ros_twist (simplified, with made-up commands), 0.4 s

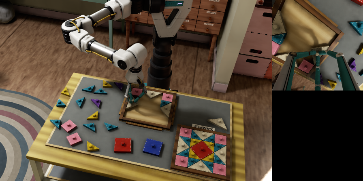R 483 -255 863, 0 -1 -100, -25 -97 1, 9, tips 0 -13 199, 8 5 199, -9 6 199. Base. Camera 1578 -434 1992, -71 13 -69, 13 99 5

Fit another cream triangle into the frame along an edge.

twist: {linear: {x: -0.004, y: -0.003, z: -0.007}, angular: {x: 0.00, y: 0.00, z: 0.00}}
gripper: {position: 0.000}
thumb: {thumb_x: 0.000, thumb_y: 0.000, thumb_z: 0.000}
index: {index_x: -0.002, index_y: 0.003, index_z: -0.002}
middle: {middle_x: 0.000, middle_y: 0.000, middle_z: 0.000}
cmd_vel: {linear: {x: 0.000, y: 0.000}, angular: {z: 0.000}}
